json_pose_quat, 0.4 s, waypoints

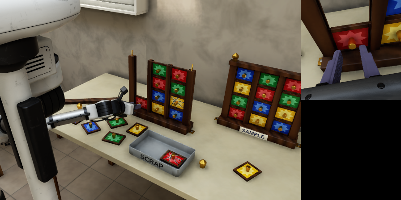R 769 76 70, 93 -2 -36, 1 -100 8, 31. Base. Camera -96 -553 697, 74 46 -49, 54 -84 2
{"arm": {"position": [0.769, 0.076, 0.070], "rotation": [0.028, 0.824, 0.027, 0.565], "gripper": 0.031}, "base": [0.000, 0.000, 0.000]}

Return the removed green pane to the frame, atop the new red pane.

{"arm": {"position": [0.747, 0.085, 0.070], "rotation": [0.124, 0.905, 0.154, 0.377]}}
